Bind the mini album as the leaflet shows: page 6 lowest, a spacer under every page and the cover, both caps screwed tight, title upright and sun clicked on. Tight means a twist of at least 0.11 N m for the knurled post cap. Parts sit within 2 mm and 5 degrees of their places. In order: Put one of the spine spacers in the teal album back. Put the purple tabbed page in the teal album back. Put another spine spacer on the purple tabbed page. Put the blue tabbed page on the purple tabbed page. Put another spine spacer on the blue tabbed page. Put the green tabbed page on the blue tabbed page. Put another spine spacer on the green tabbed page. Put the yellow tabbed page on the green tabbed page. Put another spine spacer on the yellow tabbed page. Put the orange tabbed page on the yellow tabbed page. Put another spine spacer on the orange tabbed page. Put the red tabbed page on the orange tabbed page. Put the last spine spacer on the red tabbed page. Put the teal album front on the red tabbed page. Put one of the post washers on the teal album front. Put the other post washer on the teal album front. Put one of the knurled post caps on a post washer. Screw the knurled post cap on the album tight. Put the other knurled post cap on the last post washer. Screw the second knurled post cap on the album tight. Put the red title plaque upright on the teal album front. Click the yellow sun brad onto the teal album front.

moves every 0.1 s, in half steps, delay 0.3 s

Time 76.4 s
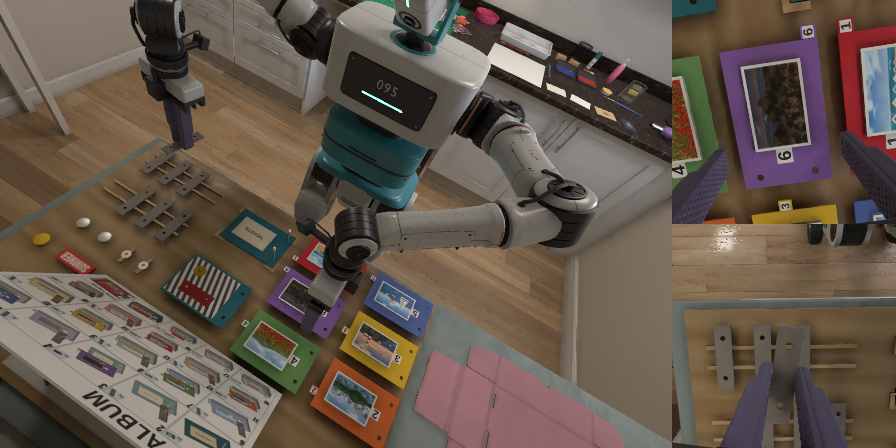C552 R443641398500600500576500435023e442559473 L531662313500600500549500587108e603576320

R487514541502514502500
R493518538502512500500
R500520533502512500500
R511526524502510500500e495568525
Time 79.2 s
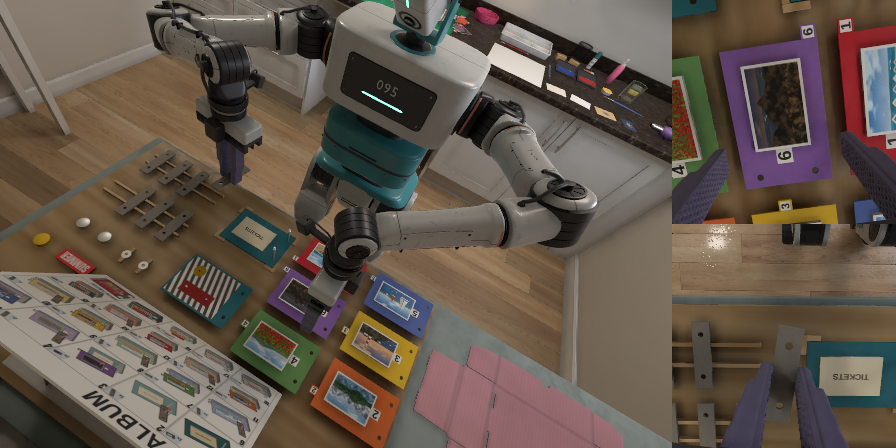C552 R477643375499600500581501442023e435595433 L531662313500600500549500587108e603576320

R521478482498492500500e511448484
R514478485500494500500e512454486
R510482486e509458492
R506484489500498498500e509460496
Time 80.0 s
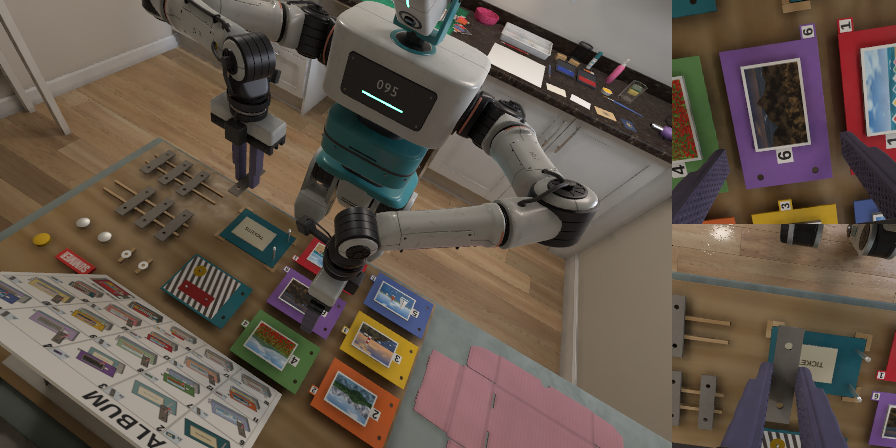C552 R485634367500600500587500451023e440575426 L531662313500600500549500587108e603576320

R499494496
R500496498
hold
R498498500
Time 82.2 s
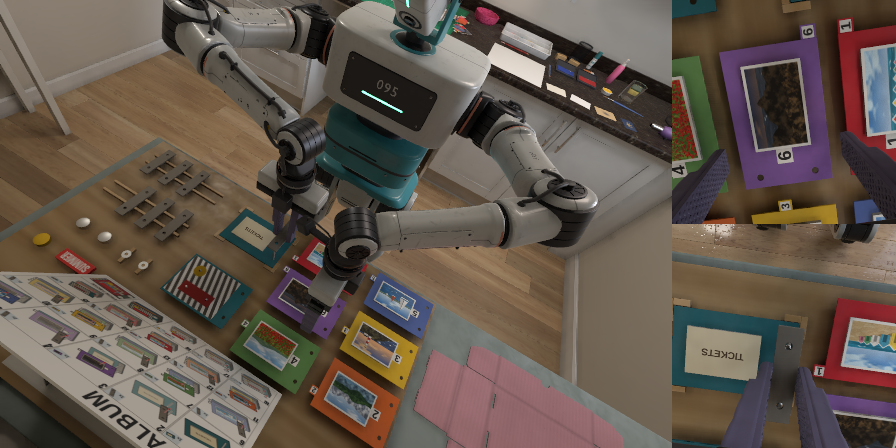C552 R508655349500600500587500451023e455578401 L531662313500600500549500587108e603576320

R497508494
R500516498
R500526500
R500536500 L500502500
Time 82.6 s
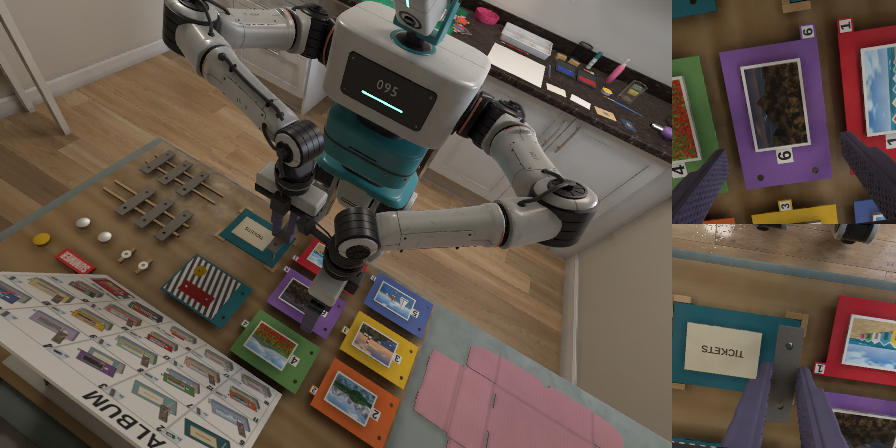C552 R507655348500600501587501452023e455579401 L531662313500600500549500587108e603576320

R498544500 L500514498
R500548500 L500528498
R500538498e503510495 L500530498
R500528500e502506498 L502524500
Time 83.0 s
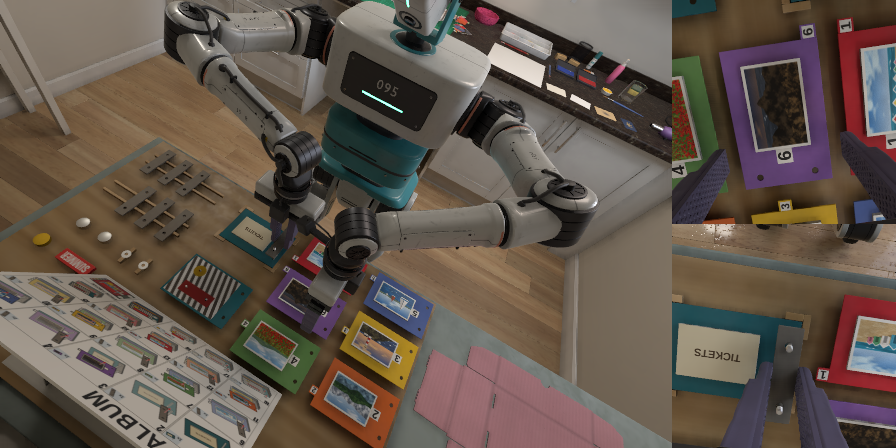C552 R507661348500600501587501452023e455581400 L531662313500600500549500587108e603576320

L502512500
R500504500 L500504500
hold
R500500500500500500514 L500500500500500500460
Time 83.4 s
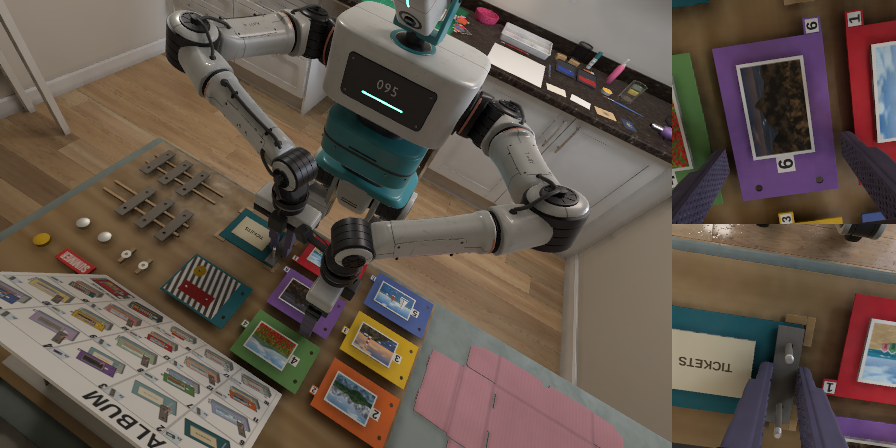C552 R507669348500600501587501452023e455585399 L531668312500600500549500587108e602579320

R500500500500500500510 L500500500500500500460
L500500500500500500460
hold
L500500500500500500490
L500500500500500500490
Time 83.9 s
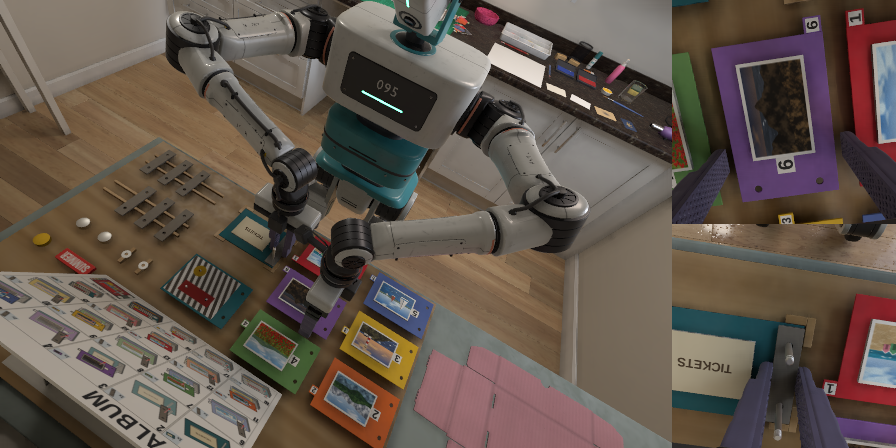C552 R507669348500600501587501452023e456585399 L531668312500600500549500587107e602579320

R500496500 L500496500500500500490
R500474500 L500472500
R498446500 L500448500
R494420501 L498440502
R484414503500500500503 L495446507
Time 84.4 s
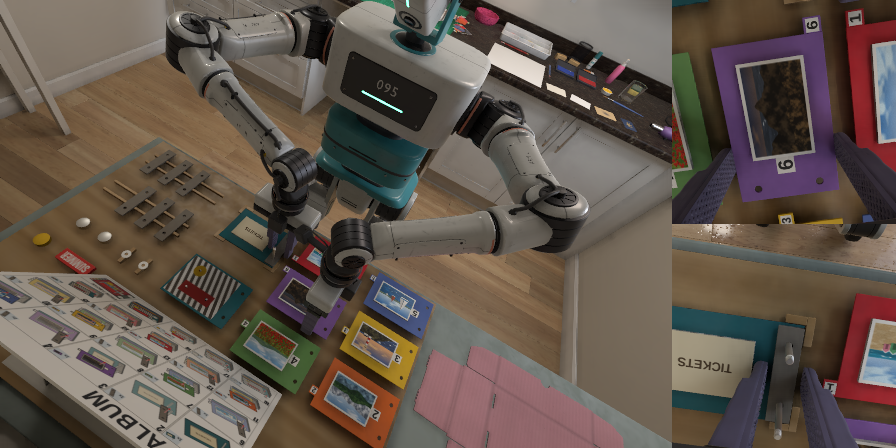C552 R507669348500600501587501452033e456585399 L531668312500600500549500587095e602579320

R450448507 L487458517502500500500
R415488512e460494548 L477470529e479478510
R397510513e454506557 L468484536
R395512513e458510557 L465496541
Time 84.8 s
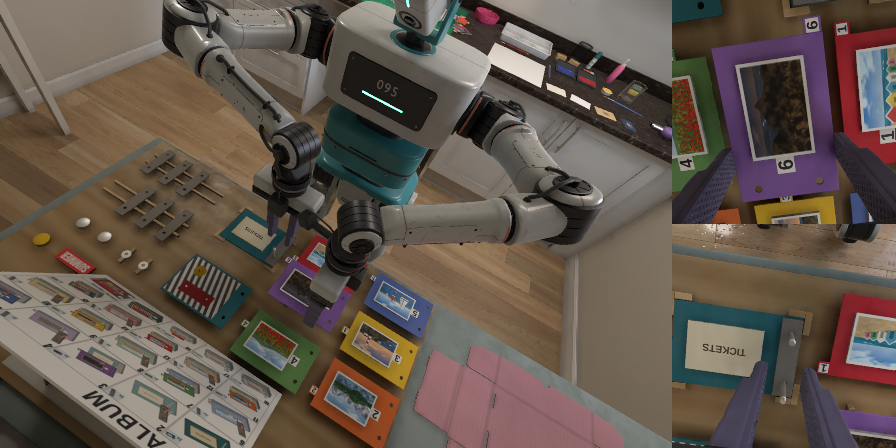C552 R505654348500600500587500452033e454578402 L530656313500600500549500587095e604574321

R397514513e463512554 L465502543
R397512513e469510551 L467502543
R395512513e473510550 L467502543
R397514513e478510545 L465502543
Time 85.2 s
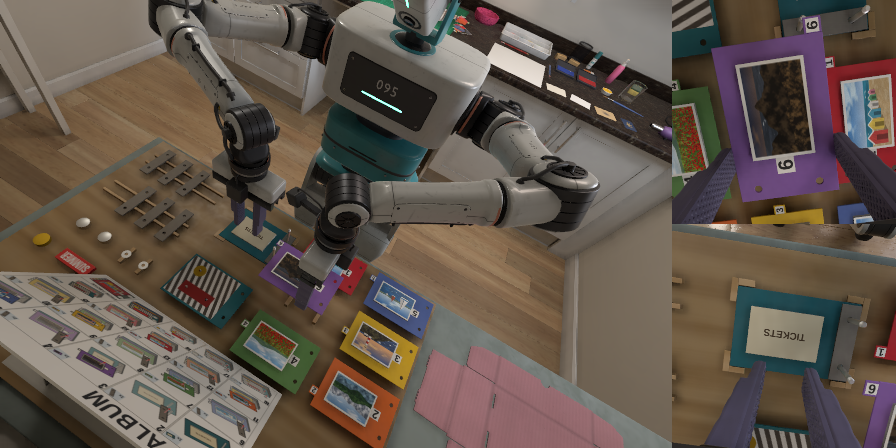C552 R482653351500600500588500452036e443579417 L523652321500600500549500587095e596570323

R399516513 L465502543
R405516513 L465500543
R431522511 L465500543
R458526506 L465502541
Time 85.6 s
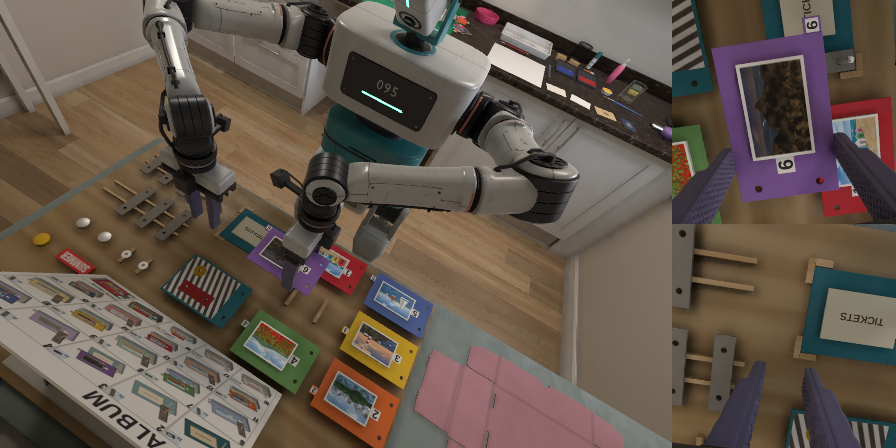C552 R460656354500600500588500452036e438582427 L516653331500600500549500587095e588570326

R482518501 L467502541
L467500543
L467500543
L469502540
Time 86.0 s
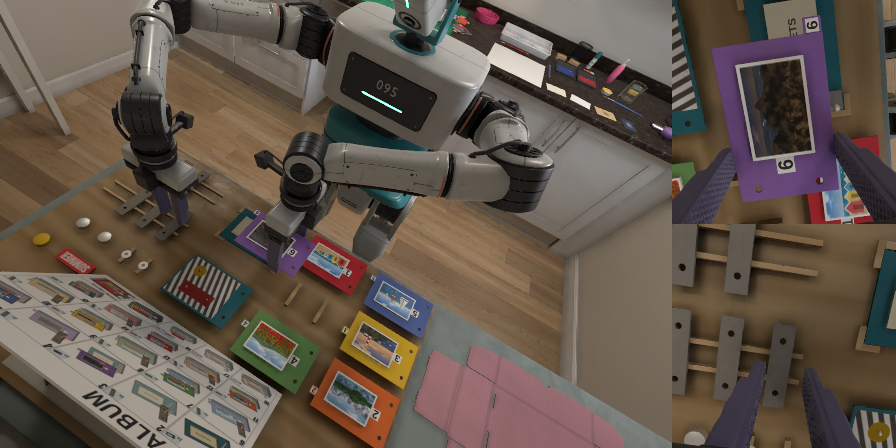C552 R447661356500600501588500452036e437585430 L509653340500600500549499587095e580570329

L472504534500500502500
L476506527
R500500500 L485508517
L492510512
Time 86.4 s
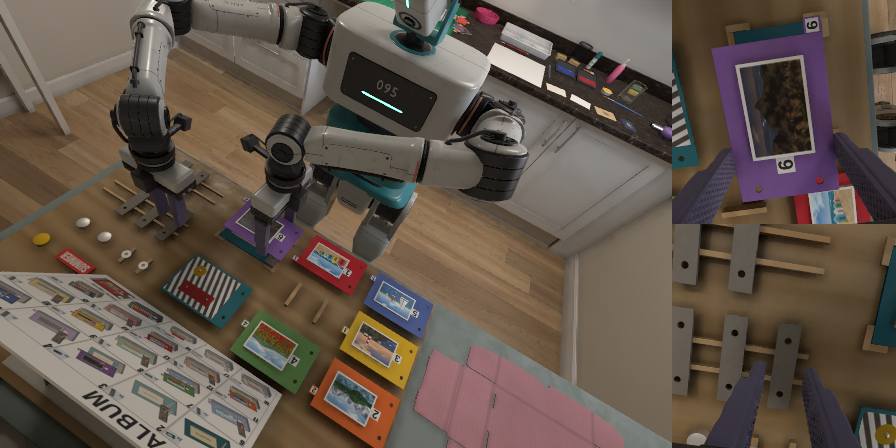C552 R447661356500600501587500452036e437585430 L502653349500600500549500587095e573571333

L497506505
hold
hold
L502502500
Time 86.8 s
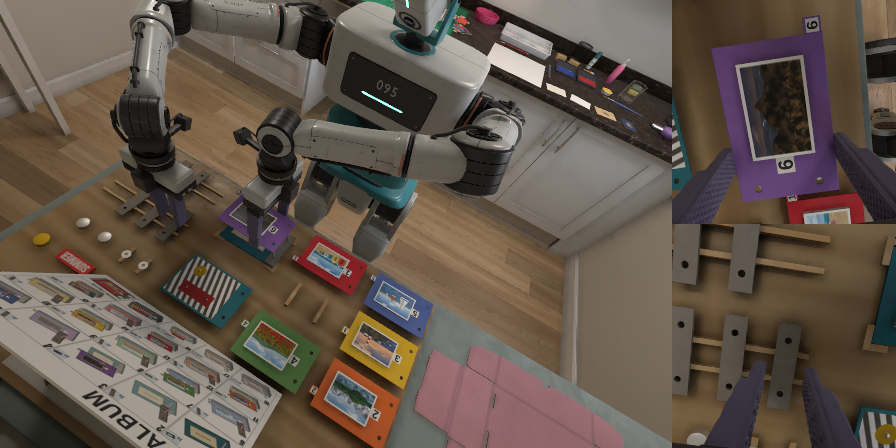C552 R447661356500600501587500452036e437585430 L499655352500600500549500587095e571572335

L506504499498500498500
L504510499
R500502500 L502516500
R500516500 L500534498
R500528500498502500500 L500552498
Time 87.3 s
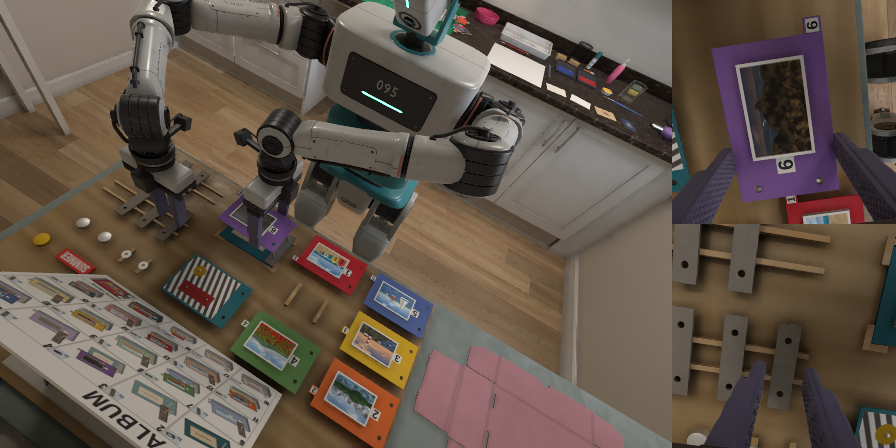C552 R447661356500600501587500452036e437585430 L499656353500600500549500587095e571572335

R498534500 L500562500
R498528498 L500556500
R500516498 L506546499
hold
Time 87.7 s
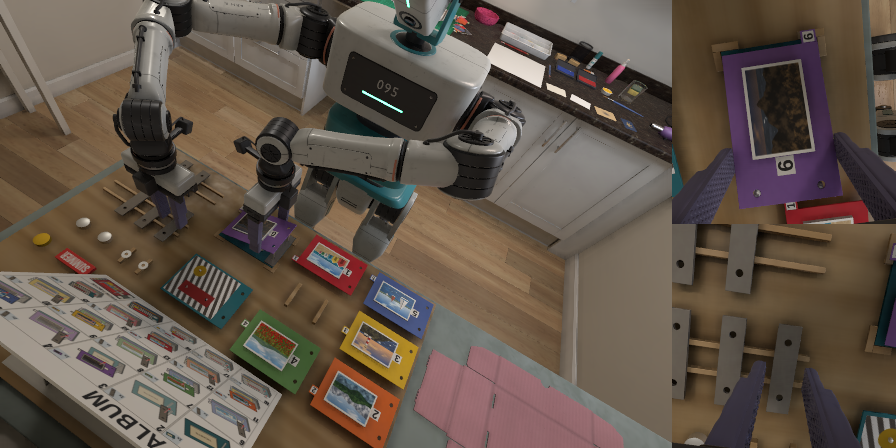C552 R447665356500600500587500451036e436587430 L499662353500600500549500587095e569576334

L506514497
R500498500500500500464 L505510495500500498514
L505510495500500498510
hold
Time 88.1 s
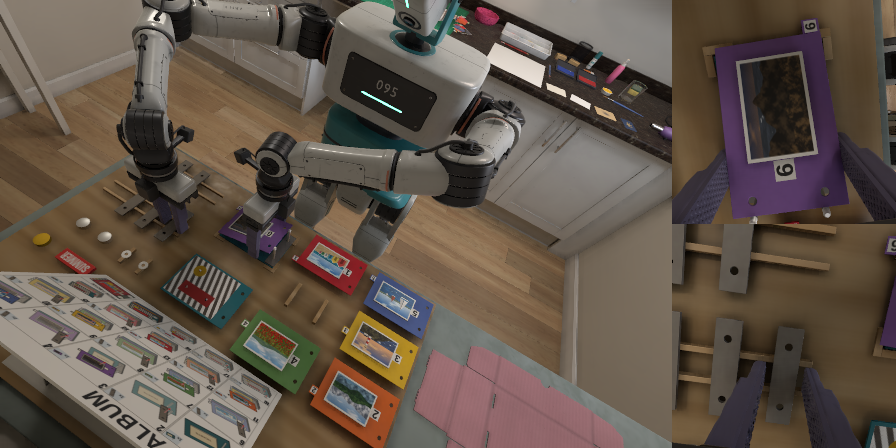C552 R447668356500600500587500451036e436588430 L499667353499600500549501587095e569578334

hold
hold
L502504500
R500498500 L500496502
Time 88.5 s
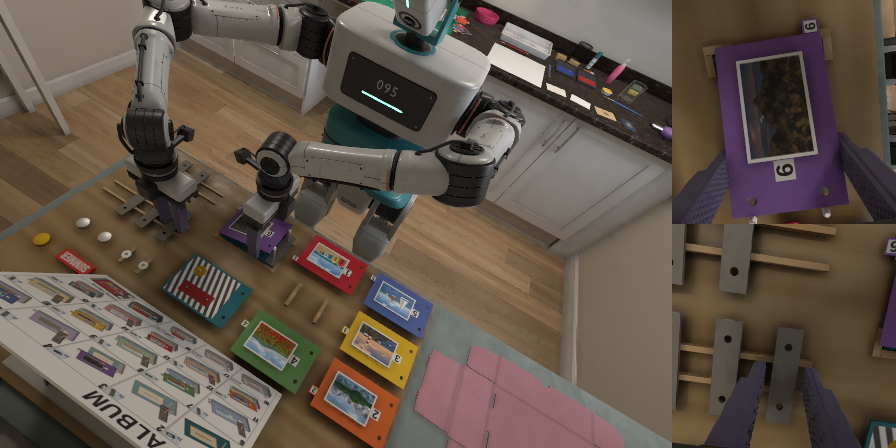C552 R447668356500600500587500451028e436588430 L499667353499600500549501587095e569578334

R500488500 L500472500
R502476500 L502446498
R514460499e502478500 L517426493
R532452496e505472493 L536424487500500500503
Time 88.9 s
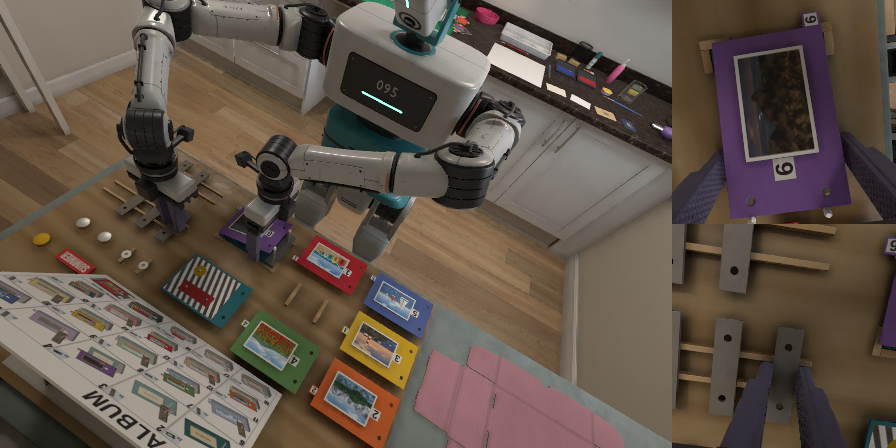C552 R447668356500600500587500451023e436588430 L500669352500600499549500587105e569579334

R562462493 L566452472
R586480490 L590488461e585476464
R597490488 L602506457e595484464
R600490490 L602508457502500498500
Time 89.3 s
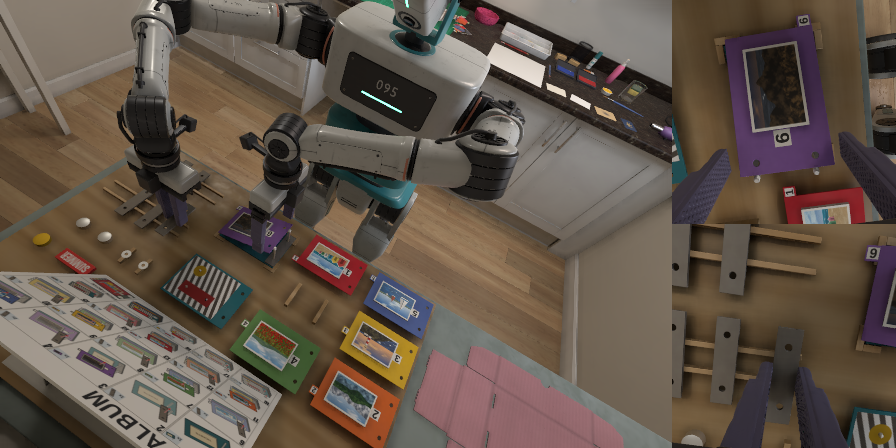C552 R450660356500600499587500451023e437584429 L503654351500600499549501587105e574570332

R600490490 L602508457
R600490490e528486452 L602508457
R600490490 L602508457
R600490490 L602508457
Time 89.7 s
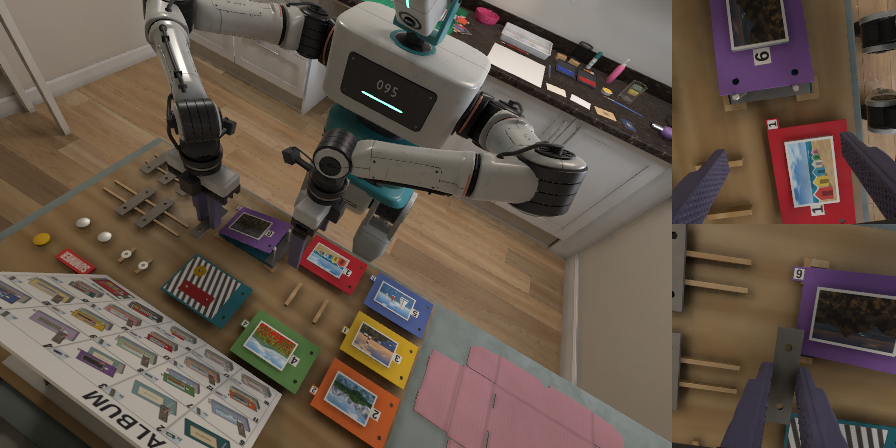C552 R472656353499600500587501451023e441581419 L527654341499600499549501587108e600567323

R596492490 L602508457
R590494492502498500500 L602508457e606510511
R570500493 L602508459e603512520
R548506495500500498500 L600508457e602518526
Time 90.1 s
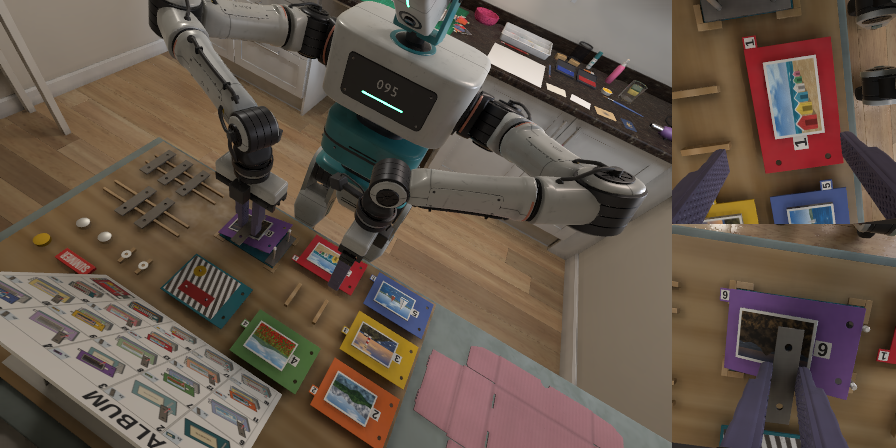C552 R494654351499600500587501451023e449579408 L549655331499600500549501587108e624569321

R522506498 L600508457e595524531
R506502499 L594510460502500498500e588524535
L570520473
L543526480
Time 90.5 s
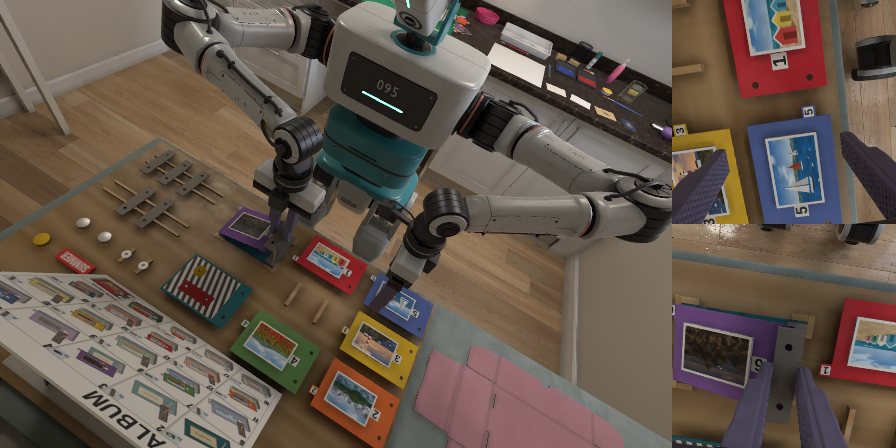C552 R507654349499600501587501451023e454578402 L568657323499600500549501587108e641572325

L521518490
hold
hold
hold
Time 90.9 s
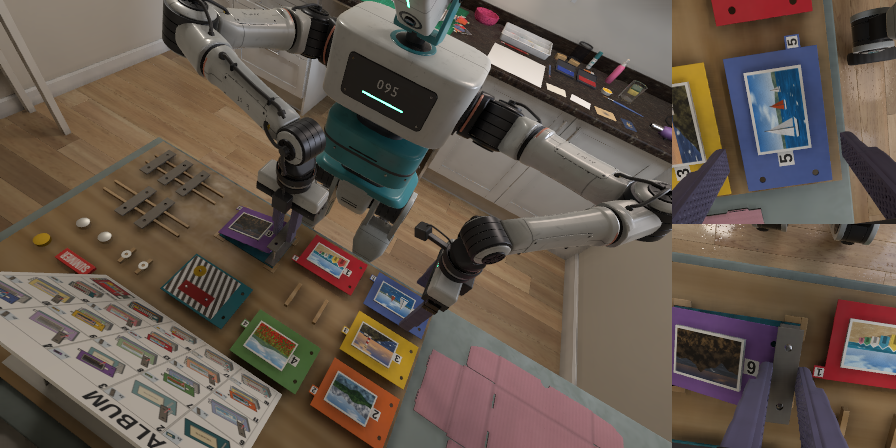C552 R508654349500600500587500451023e455579401 L584661316500600501549500587108e656577331

R499500496
R499502492498500500500
R499508494
R500518498 L500502500
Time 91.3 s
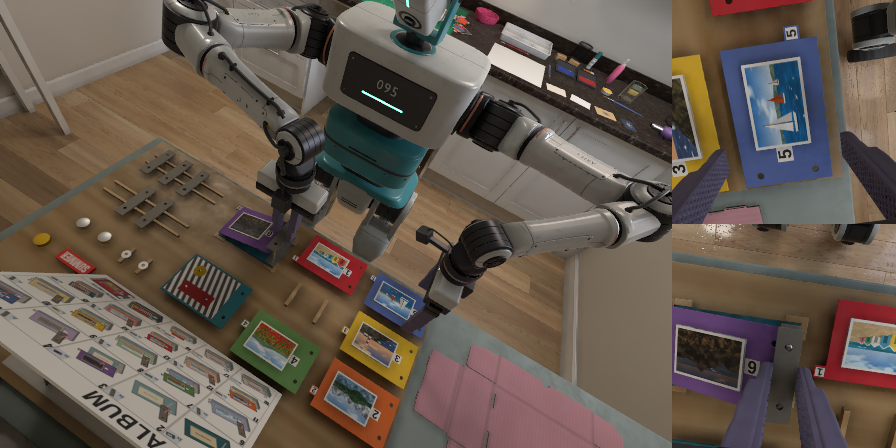C552 R508654349500600500587500451023e455579401 L584661315500600501549499587108e656577331

R500534500 L500516500
R500548500e501516496 L500528500
R500552500 L500530500
R500542500 L500524500498500500500
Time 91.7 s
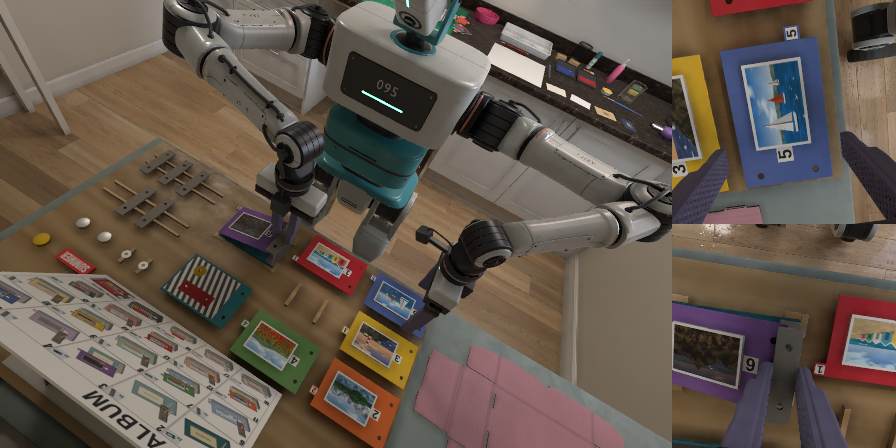C552 R507657348500600500587500451023e455581401 L584662315500600500549500587108e656578331

R500524500 L500514500
R500508500
hold
R500500500500500500515 L500500500500500500460
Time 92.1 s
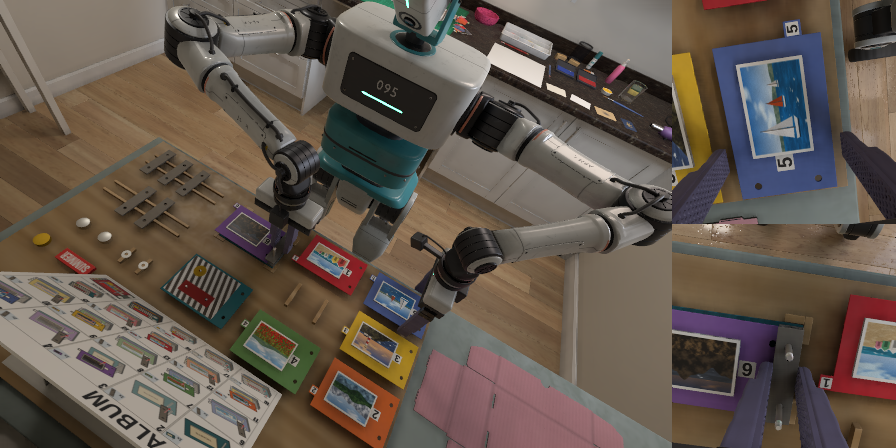C552 R507666348500600500587500451023e455584400 L584667316500600500549500587108e655579330

R500500500500500500510 L500500500500500500460
L500500500500500500460
hold
L500500500500500500460
L500500500500500500490
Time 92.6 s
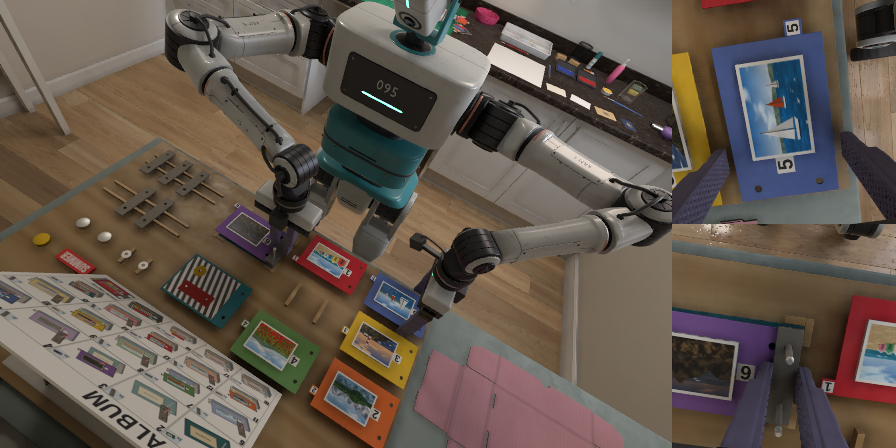C552 R507667348500600500587500451023e455584400 L584668315500600500549500587108e655580330

R500496500 L500498500500500500490
R500474500 L500482500500500500490
R496448501 L496464503
R478432514 L481446508
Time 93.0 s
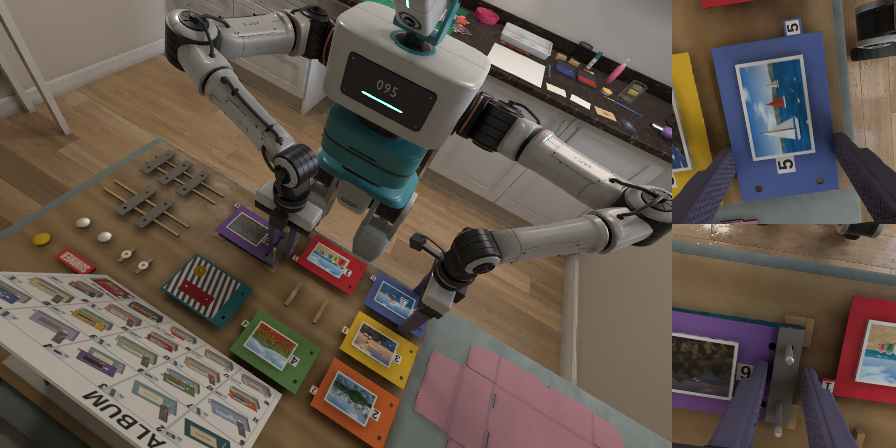C552 R507667348500600500587500451033e455584400 L584668315500600500549500587095e655580330

R459434530500500500503 L461438517
R433464547e453478564 L432456529e441462476
R415494558e443494580 L410482539e413462467
R406508564e443506590 L398496541e402470467
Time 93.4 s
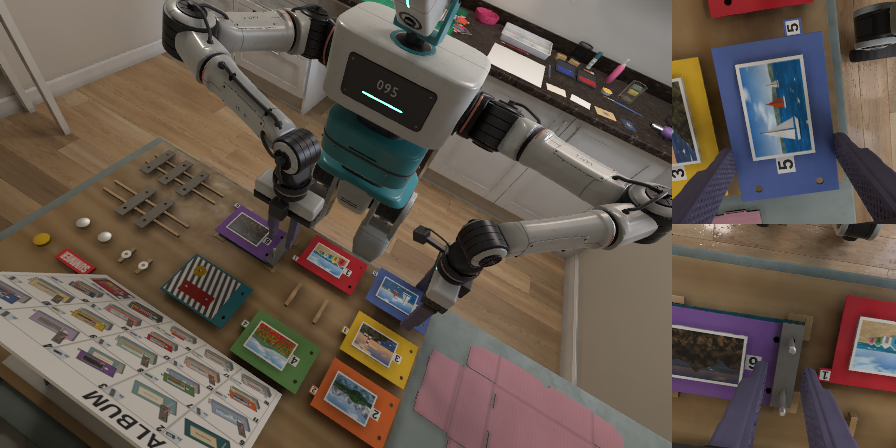C552 R504656350500600499587500451033e451578405 L582659317500600499549501587095e653576330

R406510564e450510593 L396498544502500502500e400480474
R408510564502500502500 L398498543e399484480
R408510564 L400496543
R408510564 L398498543
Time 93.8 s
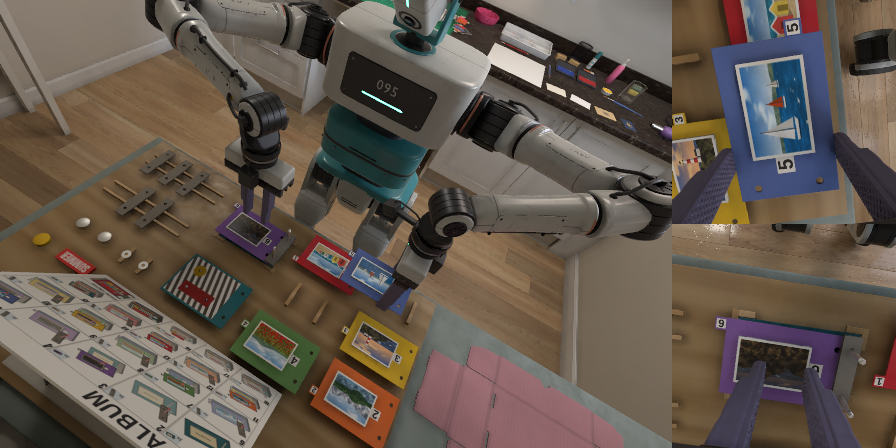C552 R489654361500600499587500451036e442578420 L565655324501600499549500587095e638570324

R408510564 L398498543
R408510564 L398498543
R414512561 L400498543e400496518
R435520545 L400496543
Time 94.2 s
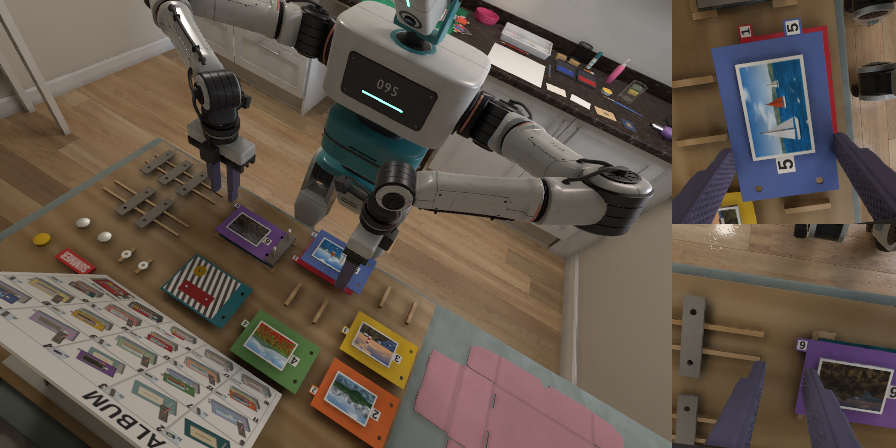C552 R466656377500600499587500451036e433582447 L540654335501600500549499587095e608567322

R458526528 L400496541
R480518514 L400498541
R494506503 L405500538
L427504532
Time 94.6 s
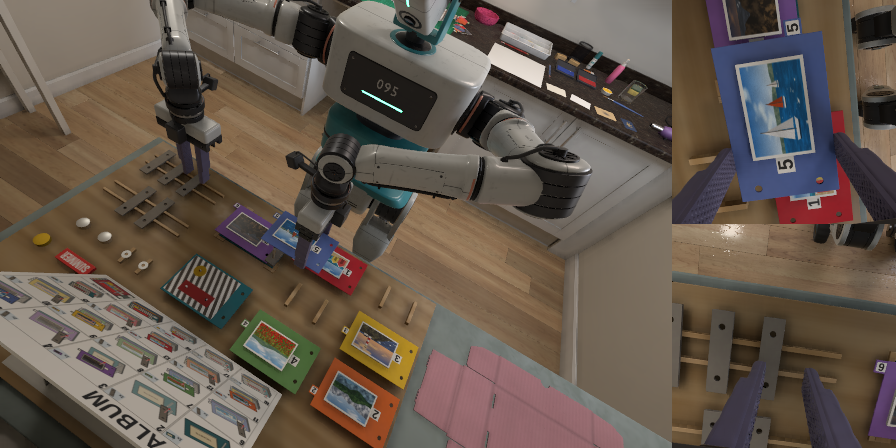C552 R450660388500600500587500451036e433586462 L518654345501600500549499587095e586568327

L451510521
L475508509
hold
L500500498
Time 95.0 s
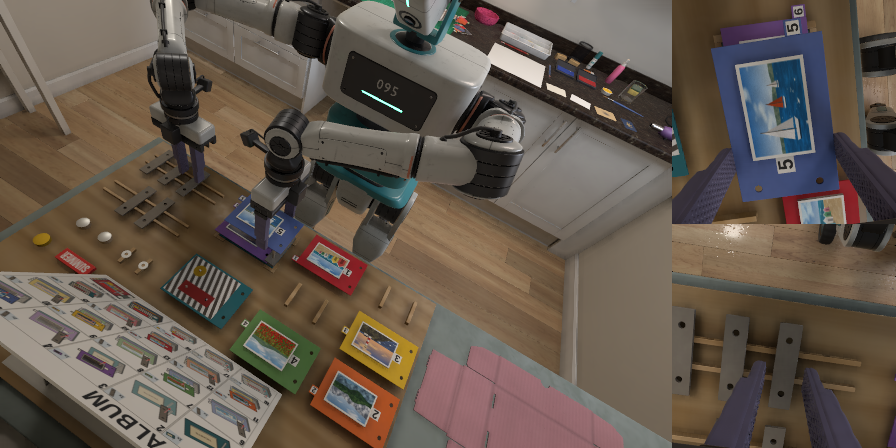C552 R449661389499600500587501451036e433587462 L502654352501600501549499587095e572571334

hold
hold
hold
R523498483 L500472500
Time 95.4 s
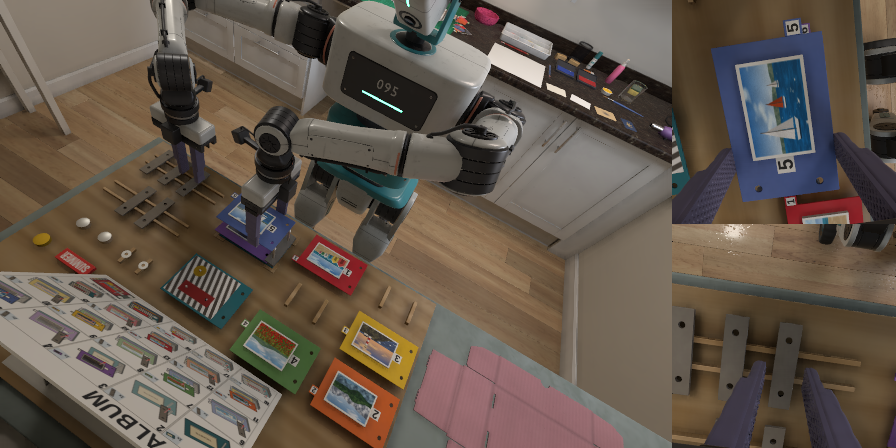C552 R449661389499600500587501451036e433587462 L498655353500600500549500587095e570572335

R551494466 L503448495
R573492452e501484427 L522444478
R583492442e506480411 L541458460
R588490439e514480402 L557486443
R590490439e519484405 L565514433
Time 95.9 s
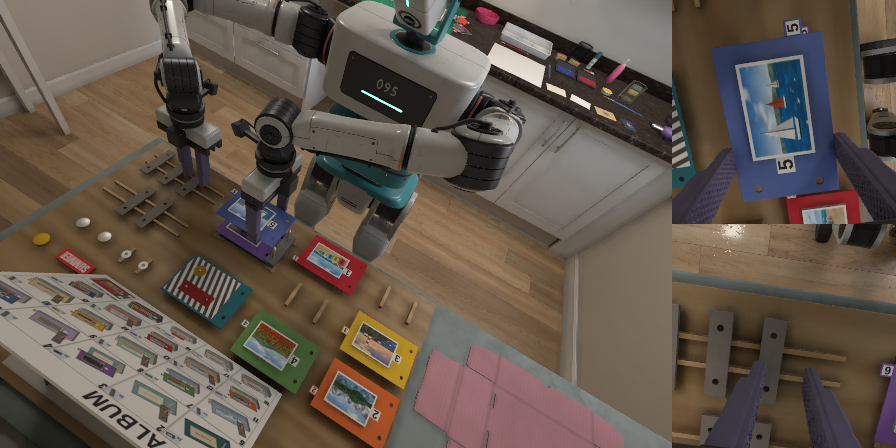C552 R456660384499600500587501451036e432585453 L499648352500600500549500587095e573568335

R590490439500500498500e527486404 L568528428
R588490439e535486404 L568530426
R588490437 L563532425
R588490437 L559536424e555516480
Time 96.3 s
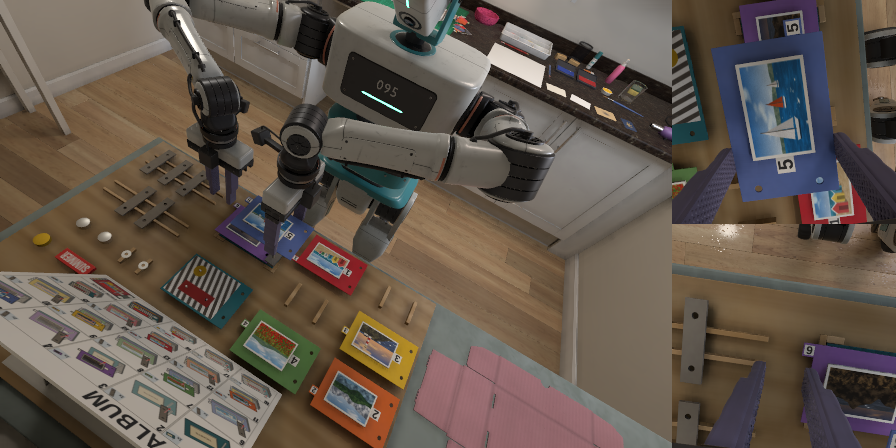C552 R475658371499600500587501451036e437581431 L512647339500600500549500587095e587568327

R589492441 L553540425e548518483
R583492444 L545540427e538520487
R567494453 L531538446e525520491
R547496467 L516532467e513520494
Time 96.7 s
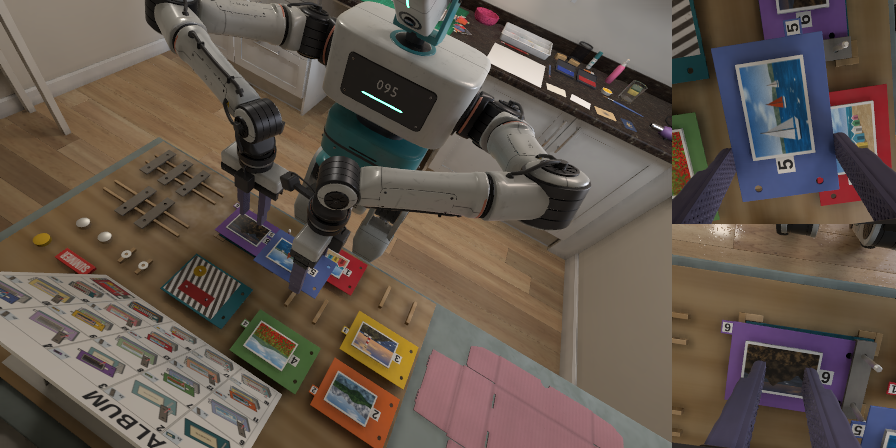C552 R492657359499600501587501451036e444579415 L523653325500600501549499587095e597571323

R523496483 L507518484
R507498495
hold
hold
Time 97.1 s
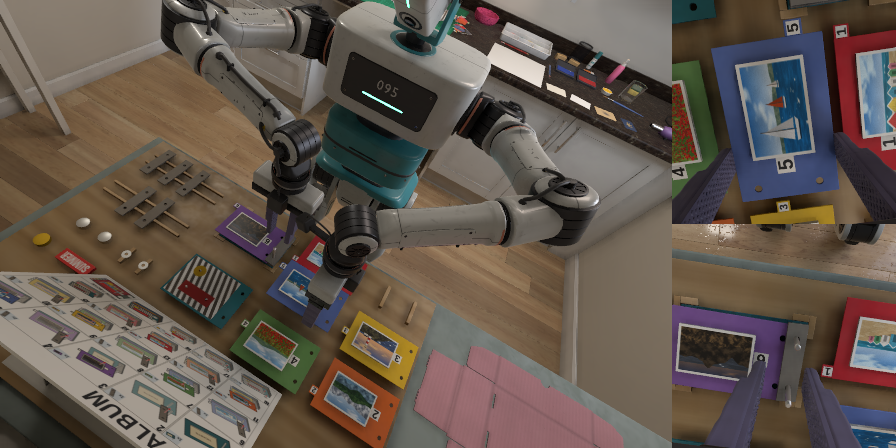C552 R506655349499600501587501451036e455578401 L531661313500600501549499587095e603575320

L500500500
R500504500
R500524500503500504500
R498544500503500508500 L500502500
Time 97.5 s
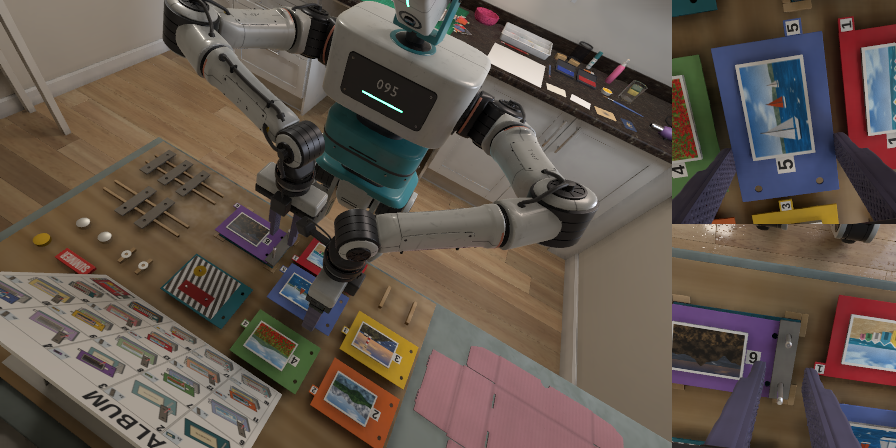C552 R507655348500600500587501451036e455578401 L531662312500600500549500587095e603576320

R498548498503500508500 L500514500
R500540500 L500526500498500500500
R500532500 L500528500
R498526500 L500522500
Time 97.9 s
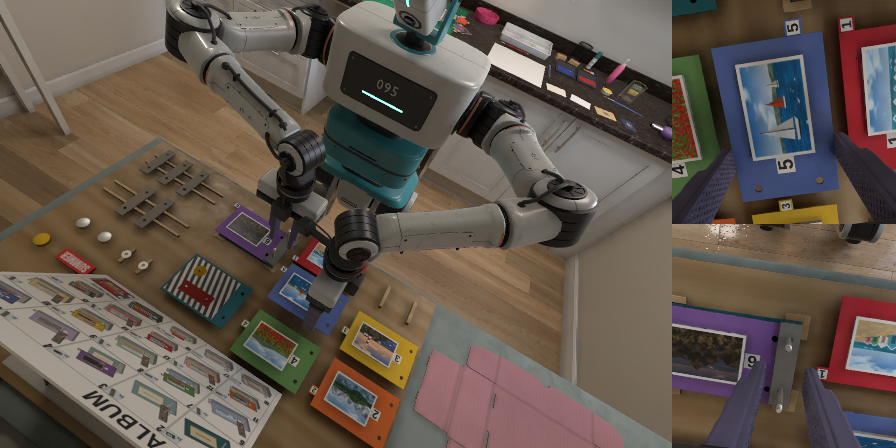C552 R507661348496600502587504451036e457582398 L531662312500600500549500587095e603576320

R500516500 L500512500
hold
hold
R500500500500500500464 L500500500500500500514
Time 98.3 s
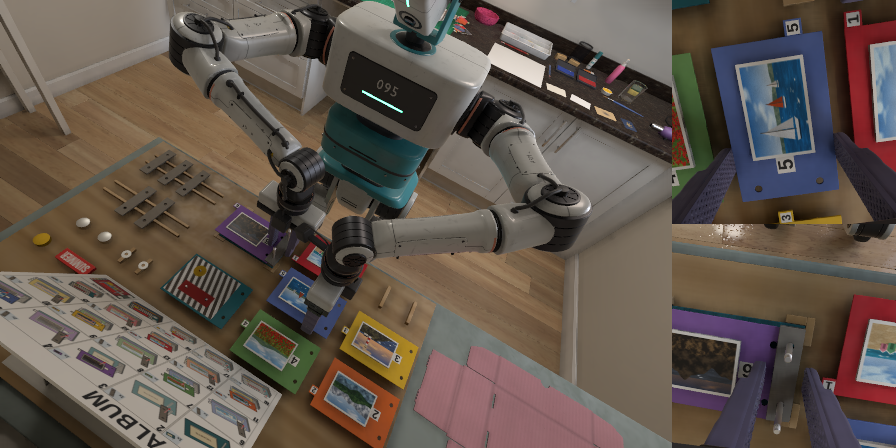C552 R507668348495600503587505451036e458585397 L531668312500600500549500587095e602579320

L500500500500500500510
hold
hold
R500500500 L500498500
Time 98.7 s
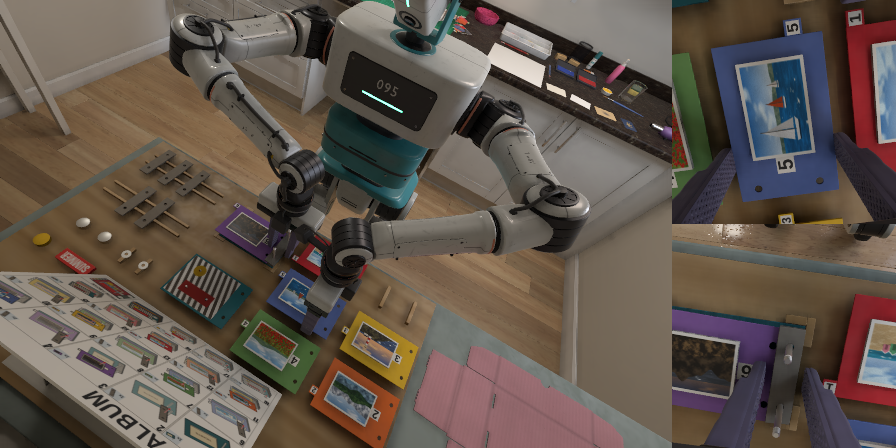C552 R507668348495600503587506451024e458585397 L531668312500600499549501587095e602579320

R500496500 L500488500
R500488500 L500478500
R500476500 L500470500
R500468500 L500468500
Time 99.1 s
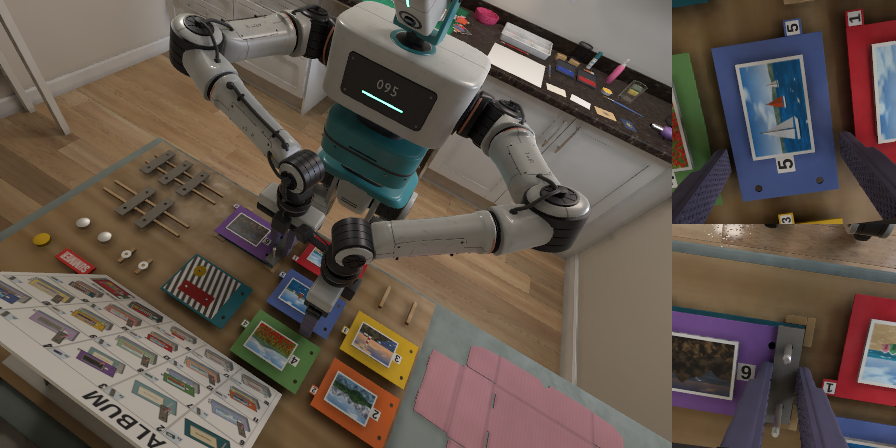C552 R507668348495600503587505451023e458585397 L531667312500600499549501587105e603578320

R500460500e501474504 L500472500
R500456500 L500478500
R500456500 L500486500
R500464500
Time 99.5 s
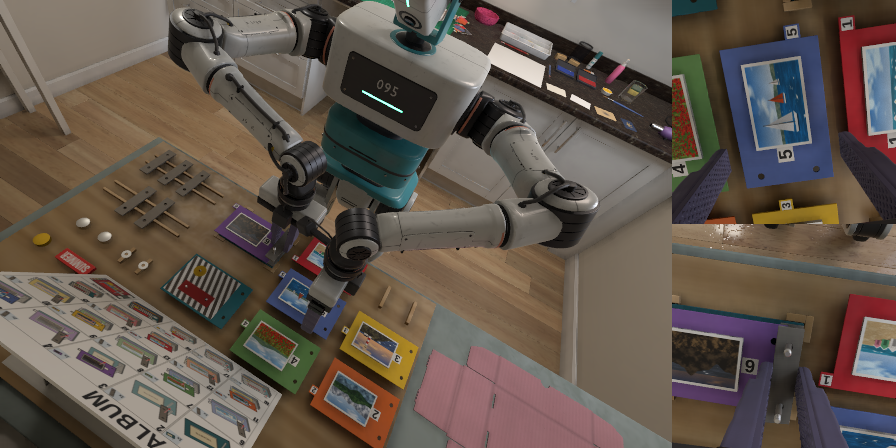C552 R507662348495600503587505451023e457583398 L531661312500600499549501587105e604576320

R500480500
hold
hold
hold
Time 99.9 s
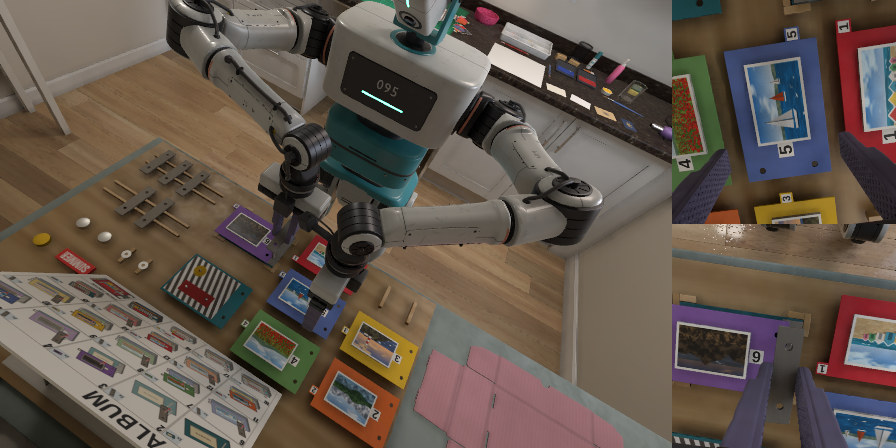C552 R507654348495600503587505451023e457577399 L531659312500600499549501587105e604575320

R512498522 L500470500500500500503
R525494546498500498500 L498440502
R537488568497500496500 L484424515
R543488581499500496500e487482519 L469432530
R544488585501500496500e493480516 L446466551e450474517
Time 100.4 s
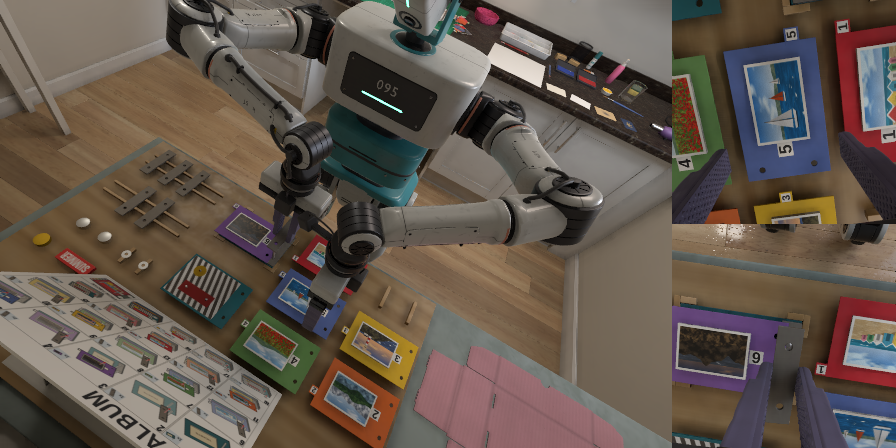C552 R508654350495600503587505451023e457577399 L531657312500600500549500587105e604574321

R543488581501500496500 L431506568
R534490565 L425526577
R522494545500498498500 L425528577
R512498522 L427530579
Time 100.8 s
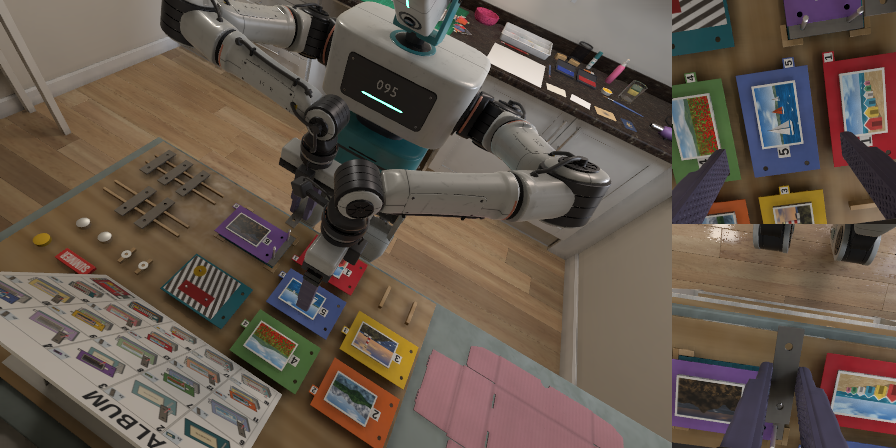C552 R517651366497600500587502451023e454574403 L524644319500600499549501587108e599567323

R505500507502500498500 L432534582
L440538582
R500500500 L447540579502500502500
L464542558
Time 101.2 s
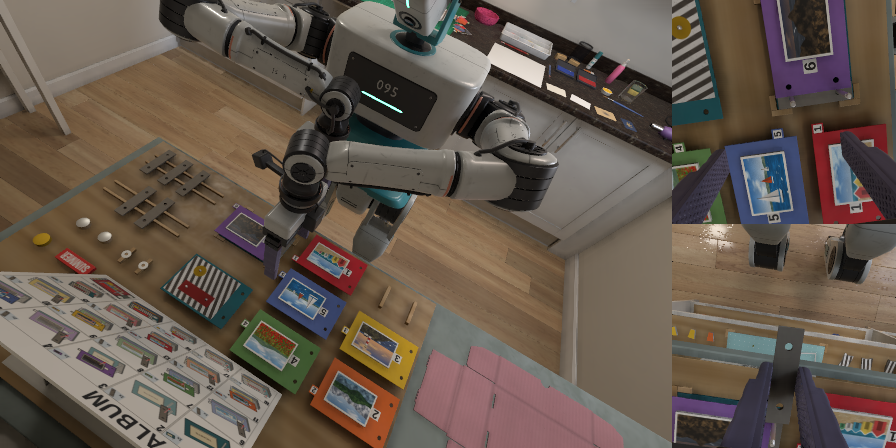C552 R523650376499600500588501452023e454572404 L506651338500600499549500587108e578570331

L481540532
L492524514
hold
L500500500
